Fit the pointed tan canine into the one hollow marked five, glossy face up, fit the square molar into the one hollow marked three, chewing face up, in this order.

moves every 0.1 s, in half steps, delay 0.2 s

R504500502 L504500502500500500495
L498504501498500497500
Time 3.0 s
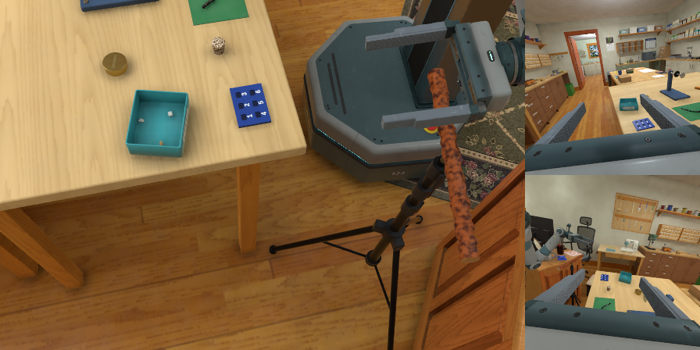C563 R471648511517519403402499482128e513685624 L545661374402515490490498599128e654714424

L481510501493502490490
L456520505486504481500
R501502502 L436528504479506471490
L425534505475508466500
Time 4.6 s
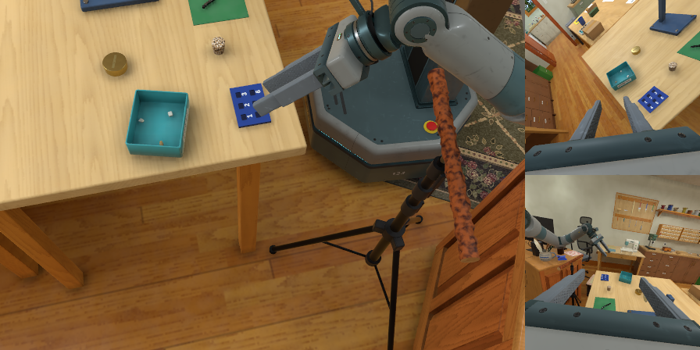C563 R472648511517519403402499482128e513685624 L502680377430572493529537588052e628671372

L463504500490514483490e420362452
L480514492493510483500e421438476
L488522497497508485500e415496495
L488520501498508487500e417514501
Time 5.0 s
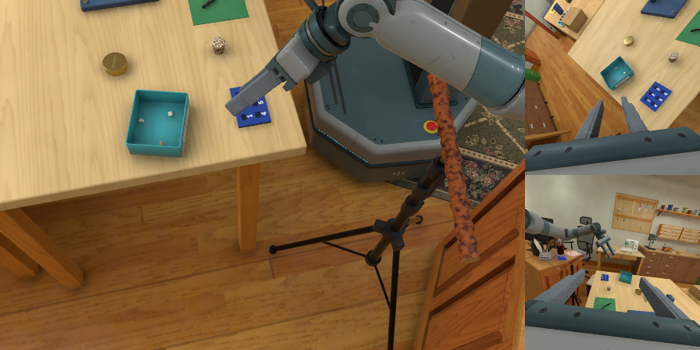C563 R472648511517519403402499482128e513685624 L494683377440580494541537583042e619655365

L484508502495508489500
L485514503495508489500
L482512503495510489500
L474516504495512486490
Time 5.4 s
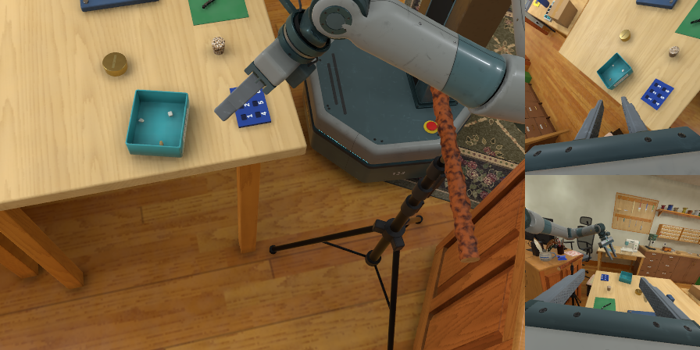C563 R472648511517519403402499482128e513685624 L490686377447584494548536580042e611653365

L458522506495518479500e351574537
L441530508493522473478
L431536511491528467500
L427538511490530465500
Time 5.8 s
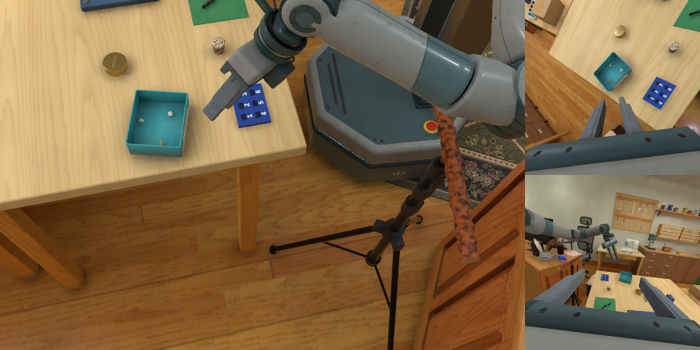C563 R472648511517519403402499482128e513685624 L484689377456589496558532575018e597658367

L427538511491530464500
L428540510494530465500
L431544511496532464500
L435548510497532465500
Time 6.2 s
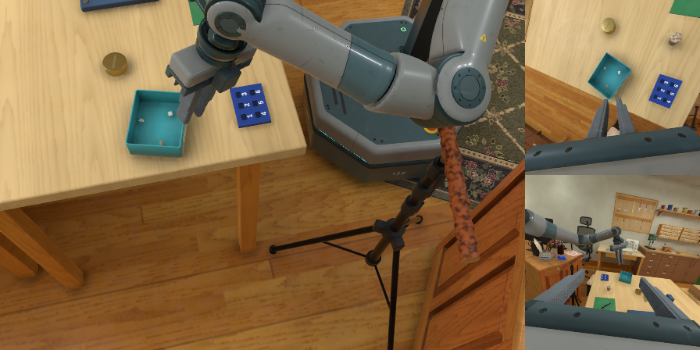C563 R472648511517519403402499482128e513685624 L471696378474597498576521562018e572662375

L444550508498530467500
L458550506499526471500
L475544506499520478500
L491534504499514486500
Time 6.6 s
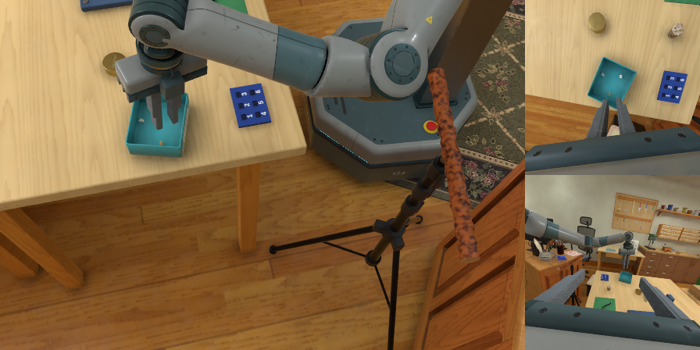C563 R472648511517519403402499482128e513685624 L461704379494600501588505547018e552659384

hold
hold
L502504503
hold
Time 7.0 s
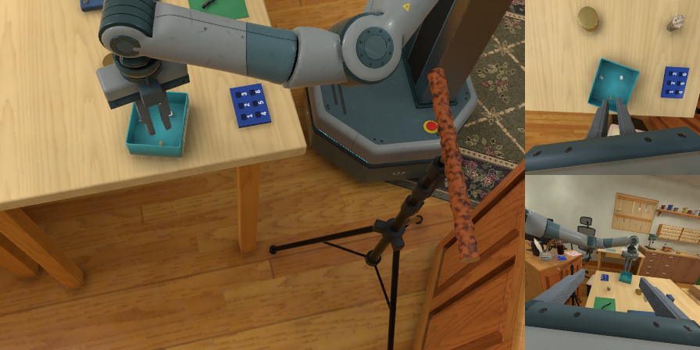C563 R472648511517519403402499482128e513685624 L459708380501600500591499542018e547658388

hold
L502508503501506502500
L501518502501512502500
L500540500501518502500
L498558501500518500500
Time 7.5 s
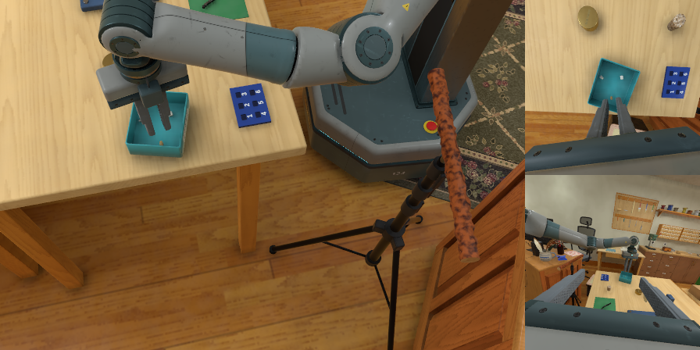C563 R472648511517519403402499482128e513685624 L459708380501600500592499540018e547658388

L500562503500514500500
L502556503
L502540503500504503500
L504526502
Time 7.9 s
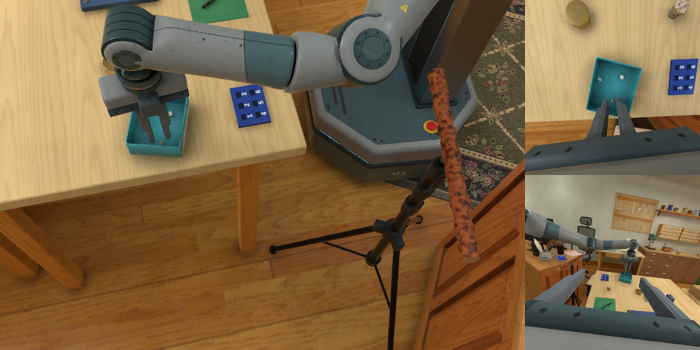C563 R472648511517519403402499482128e513685624 L458717379501600501595499532018e547661389

L504516502
hold
hold
hold
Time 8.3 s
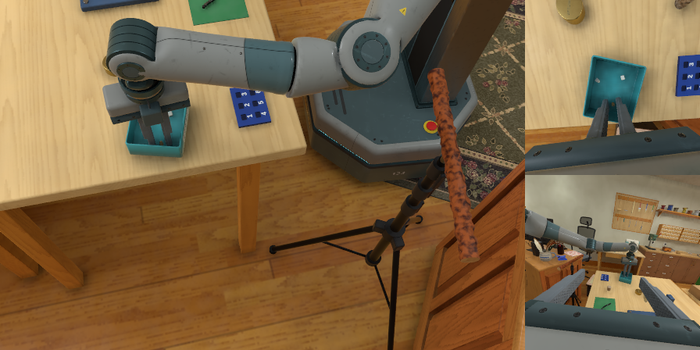C563 R472648511517519403402499482128e513685624 L458721379500600500595500530018e548663389

L504502505500500500497
hold
hold
L504502505500500500497
hold
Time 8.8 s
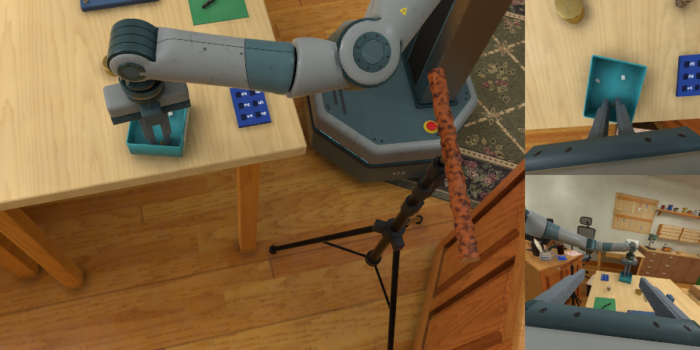C563 R472648511517519403402499482128e513685624 L458721379500600500595500530015e548663389

L502502503501500502497
hold
L504502502501498502497
hold
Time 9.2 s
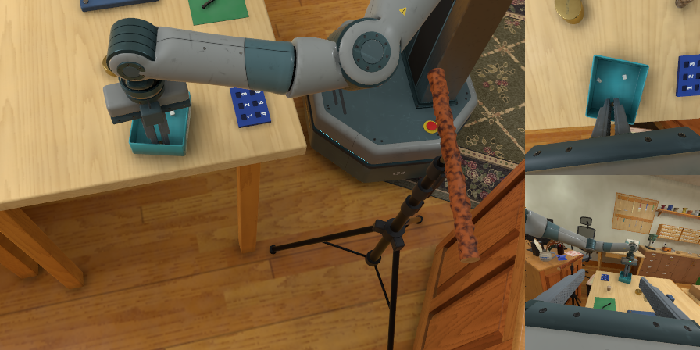C563 R472648511517519403402499482128e513685624 L458721379500600500595500530008e548663389

hold
L505492504500500500500
L505474504
L514450509e462484525
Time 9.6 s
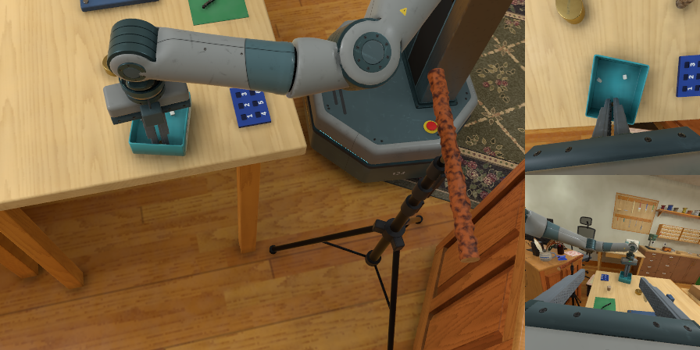C563 R472648511517519403402499482128e513685624 L458721379500600500595500531006e548663389

L534426520e480484510
L560424535500502500500e508476484
L586438547500504500500e536466461
L604460558e555460450
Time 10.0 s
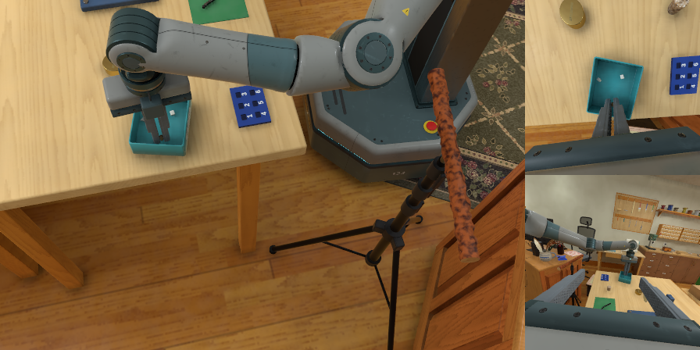C563 R472648511517519403402499482128e513685624 L461713381500600500595500530006e551661386

L617480563502506499500e561472455
L621498568
L624510568503506498500
L618524567
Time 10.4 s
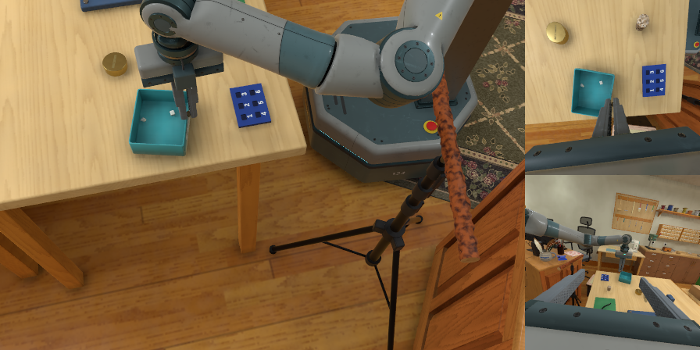C563 R472648511517519403402499482128e513685624 L477706389499600498596501527006e566655375

L613538564504504499500
L595548552504504499500
L570554538
L542552524
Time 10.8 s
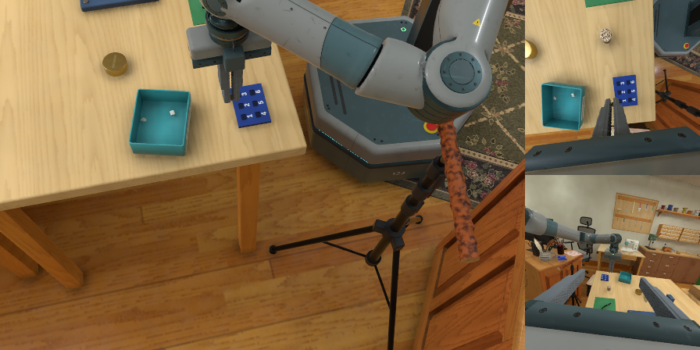C563 R472648511517519403402499482128e513685624 L495710399499600499597501525006e580654369

L521544512
L509530506
L504516502
hold
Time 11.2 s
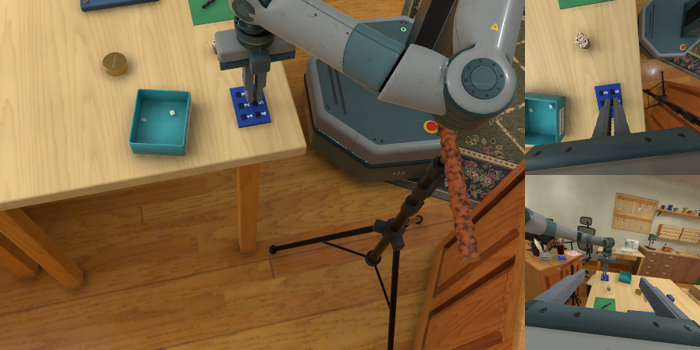C563 R472648511517519403402499482128e513685624 L502718403500600500597500524006e584656369

hold
hold
hold
hold
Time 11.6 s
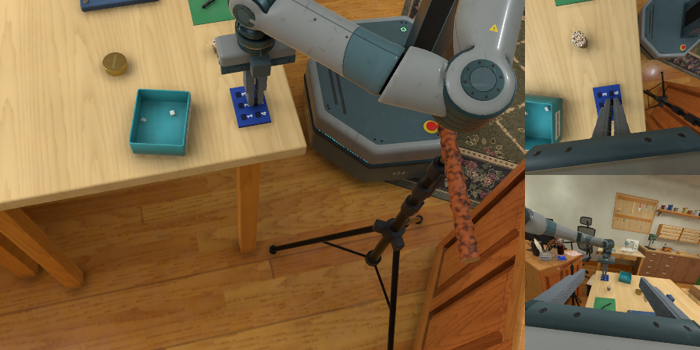C563 R472648511517519403402499482128e513685624 L502719403500600500597500524006e584656369

L504500502
L505500504
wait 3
L503504500
L502506499500502500500
L502508499
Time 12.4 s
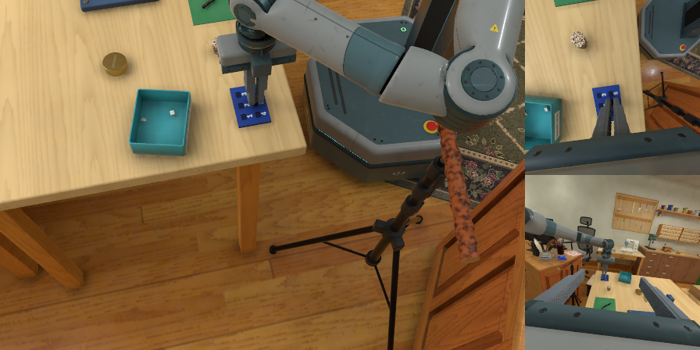C563 R472648511517519403402499482128e513685624 L502719403500600500597500524006e585656369

L503508500
hold
hold
hold
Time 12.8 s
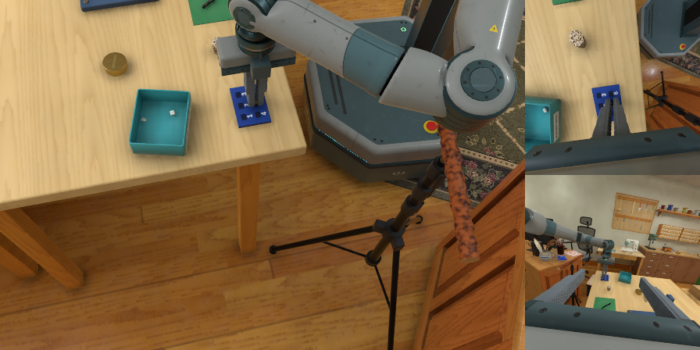C563 R472648511517519403402499482128e513685624 L502720403500600501597500523006e585656369

L501500502
hold
hold
L501500502500500500509
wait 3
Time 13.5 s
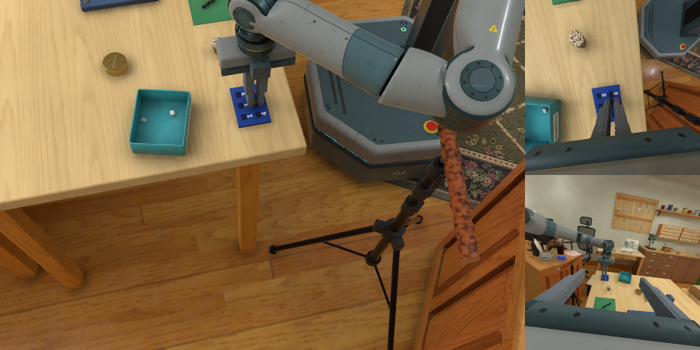C563 R472648511517519403402499482128e513685624 L502720403500600501597500523015e584657369

L503492500498498501503
L503476500
L486458498
L457440492500496500500
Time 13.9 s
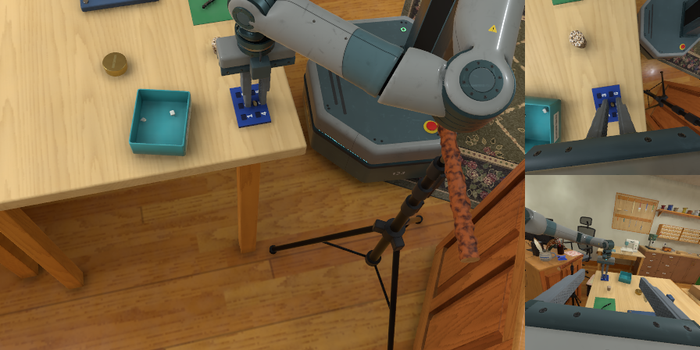C563 R472648511517519403402499482128e513685624 L502719403500600500597500523018e584656369

L423440486500492500500
L397452481500488500500
L383470479500486500500
L375482477500486500500
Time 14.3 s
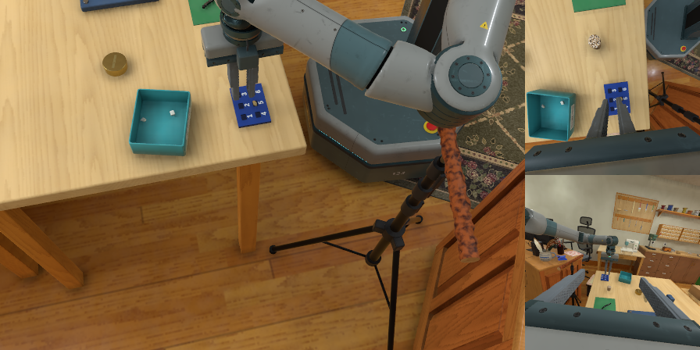C563 R472648511517519403402499482128e513685624 L492710401500600500596500527018e575656371

L378490478498486501500
L387494481498488501500
L408498483497490502500
L435502488497492502500
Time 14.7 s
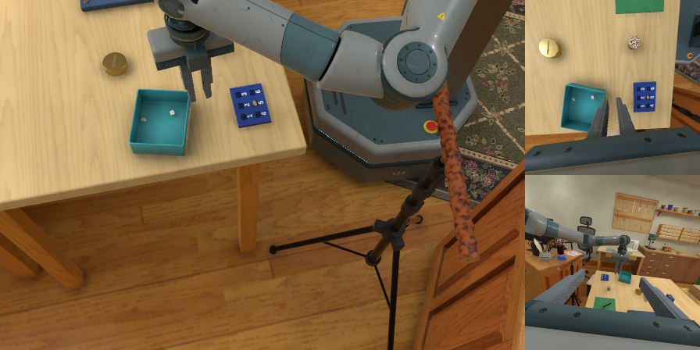C563 R472648511517519403402499482128e513685624 L472708397501600501594498534018e558656380

L461504494
hold
L494502499
hold
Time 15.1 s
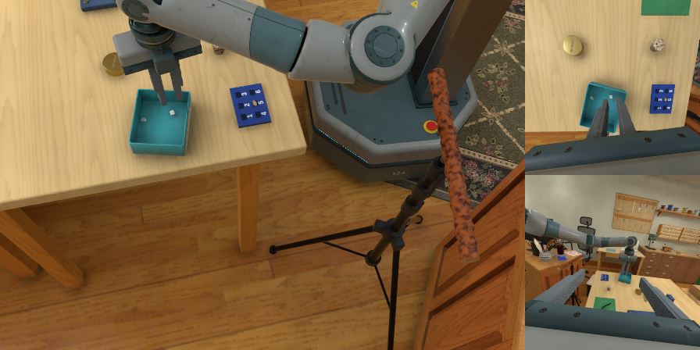C563 R472648511517519403402499482128e513685624 L463708395501600500593499537018e550655384

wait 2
L502514503
L504528505
L505546504
L505554504
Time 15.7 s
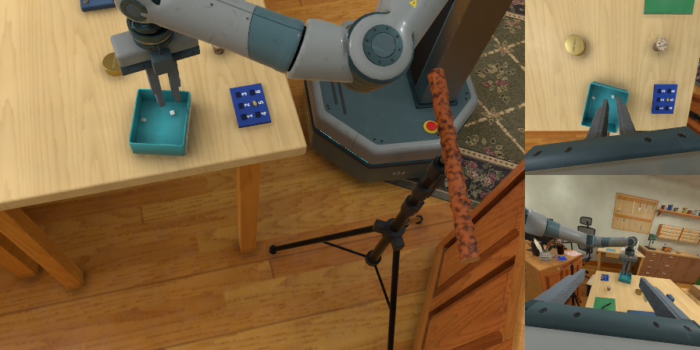C563 R472648511517519403402499482128e513685624 L462709395500600500593500537018e550656384

L504552502
L502542503
L502530503
L502520503
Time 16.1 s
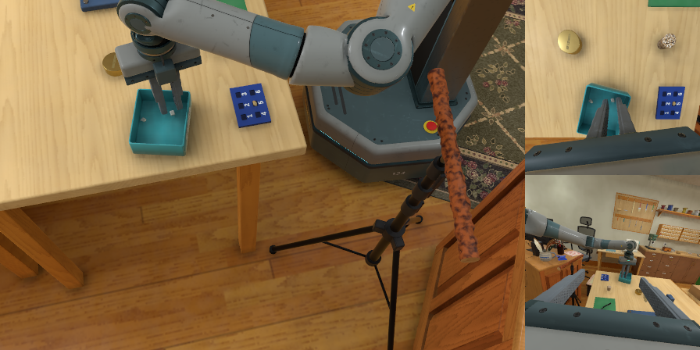C563 R472648511517519403402499482128e513685624 L463717395501600500593500537018e551659385

L504512502
hold
hold
hold
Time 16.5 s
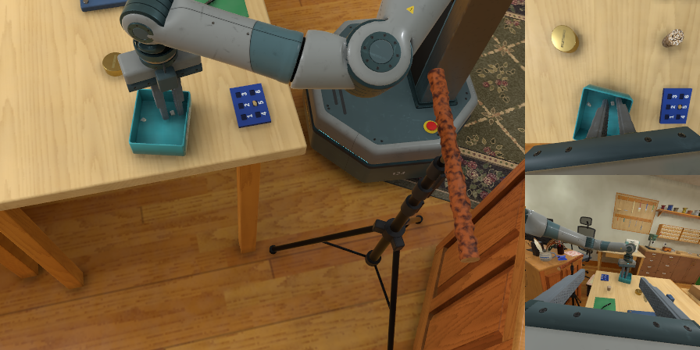C563 R472648511517519403402499482128e513685624 L462721395500600500593500537018e552660385

L501500502501498502497
L501500502501498502496
hold
L502500503500500500497
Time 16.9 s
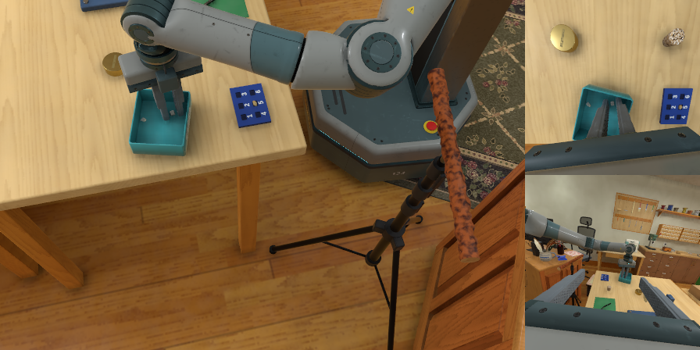C563 R472648511517519403402499482128e513685624 L462721395500600500593500538014e552660385

hold
L502500503500500500497
hold
L504500502
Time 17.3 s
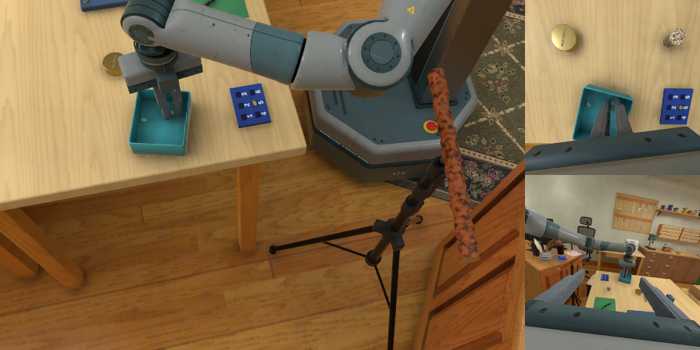C563 R472648511517519403402499482128e513685624 L462721395500600500593500538008e552660385

L504498502
L504482502
L505462504
L516432508500502500500
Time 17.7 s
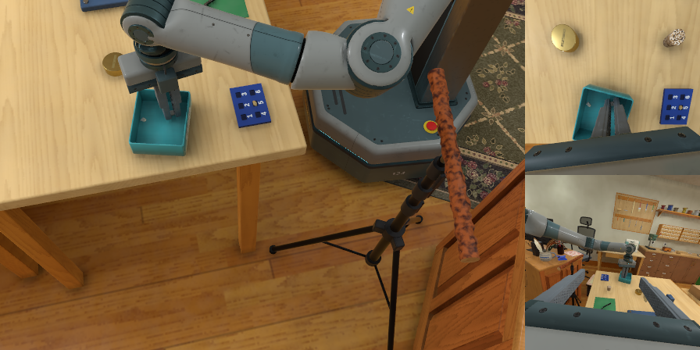C563 R472648511517519403402499482128e513685624 L462721395500600500593500538008e552660385

L535412514500504500500
L565416525500508500500e504466485
L594438533500512500500e527472473
L614472541500516500500
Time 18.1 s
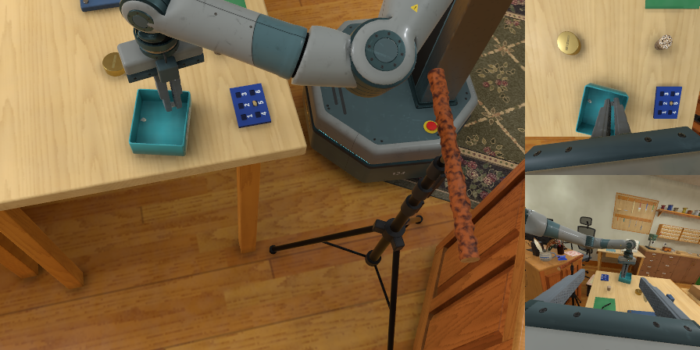C563 R472648511517519403402499482128e513685624 L465710396500600500593500536008e554655382

L620500546502516499500
L616534544502516499500
L603556539503512498500
L573568529503510498500
